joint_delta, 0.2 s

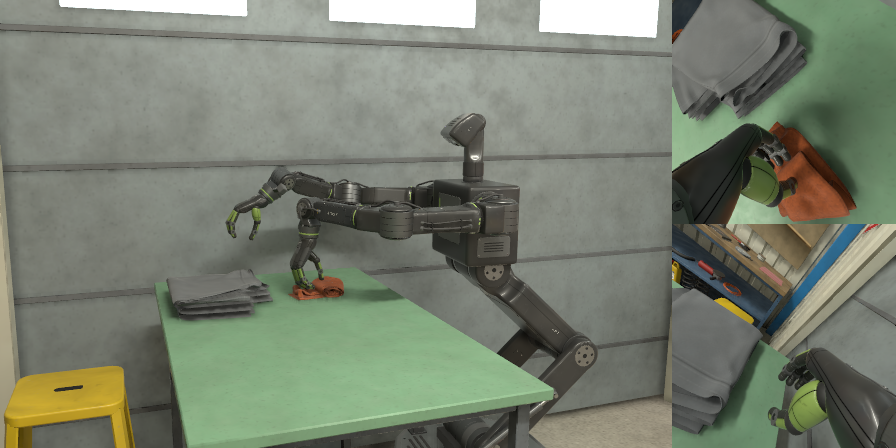R joints 90 25 -71 58 56 -64 31, 727 -188 979, 17 2 -98, 98 3 18, 40, tips 15 19 125, 21 74 126, 4 74 125, -13 75 122, -28 76 109. L joints 90 8 -87 63 85 -90 57, 531 3 864, -54 -2 -84, -84 -4 54, 24, tips 15 -28 124, 21 -66 126, 4 -67 125, -13 -66 122, -27 -67 110. Torso joints 314. Base. Camera 903 1821 1329, -23 -96 -16, -97 23 0

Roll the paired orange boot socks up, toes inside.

R499500500500500500500499t500500500i500500500m500500500r500500500l500500500 L506530493587442536560489t500492498i500504498m500502499r500505500l500505500
